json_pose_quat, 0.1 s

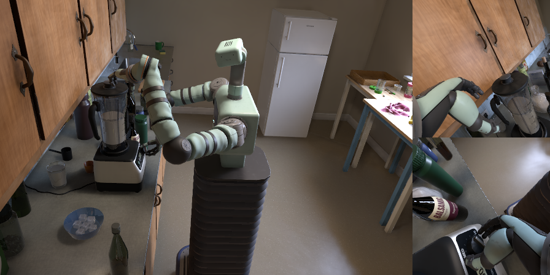R 405 -61 159, 90 0 -43, -39 -43 -82, 47, tips 13 10 104, 18 69 105, 4 69 105. L 448 165 578, 16 -44 -88, -88 34 -33, 60, tips 13 -3 105, 17 -75 105, 4 -76 105. Base. Camera 212 1310 1036, -7 -86 -50, -100 4 7
{"right": {"position": [0.405, -0.061, 0.159], "rotation": [0.286, -0.713, 0.453, -0.452], "gripper": 0.047, "thumb": [0.013, 0.010, 0.104], "index": [0.018, 0.069, 0.105], "middle": [0.004, 0.069, 0.105]}, "left": {"position": [0.448, 0.165, 0.578], "rotation": [0.051, 0.522, -0.818, 0.235], "gripper": 0.060, "thumb": [0.013, -0.003, 0.105], "index": [0.017, -0.075, 0.105], "middle": [0.004, -0.076, 0.105]}, "base": [0.000, 0.000, 0.000]}

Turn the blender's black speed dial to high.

{"right": {"position": [0.405, -0.060, 0.159], "rotation": [0.287, -0.713, 0.453, -0.453], "gripper": 0.045, "thumb": [0.013, 0.011, 0.104], "index": [0.018, 0.067, 0.105], "middle": [0.004, 0.068, 0.105]}, "left": {"position": [0.449, 0.165, 0.578], "thumb": [0.013, -0.002, 0.105]}}
